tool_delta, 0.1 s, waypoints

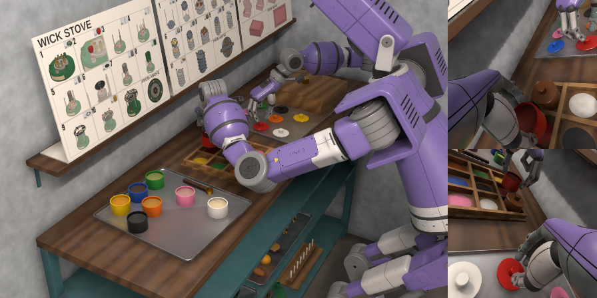R 135 878 1717, 0 100 0, -96 0 -29, 19, tips 15 29 125, 23 64 125, 6 64 125, -10 40 66. L -39 851 1541, 0 100 0, 26 0 -97, 48, tips 15 -15 124, 24 -78 126, 7 -78 125, -10 -42 56. Base. Camera 924, 0 51 86, 100 -1 0

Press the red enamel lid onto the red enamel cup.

R499500501500500500499t500500499i500499500m500500500r500500499 L500501500501499499485t501482497i499509499m500509498r500501500 B500500500
